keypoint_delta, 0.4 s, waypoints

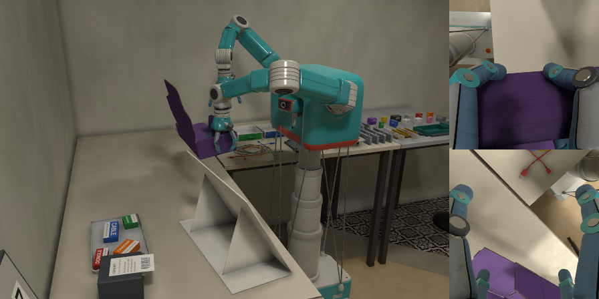R -2 424 1824, 2 100 0, 30 0 -95, 126, tips 0 -73 123, 73 0 123, 0 73 123, -73 0 123. L -13 511 1445, 1 100 -1, -43 0 -90, 56, tips 0 36 124, 34 0 123, 0 -33 122, -36 0 124. Base. Camera 1538, 0 34 94, 100 1 0

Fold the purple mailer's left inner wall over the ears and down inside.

R500500500t500500500i500500500m500500500r500500500 L470539503480500518512500486t500498500i499501500m500500501r503501500 B500500500
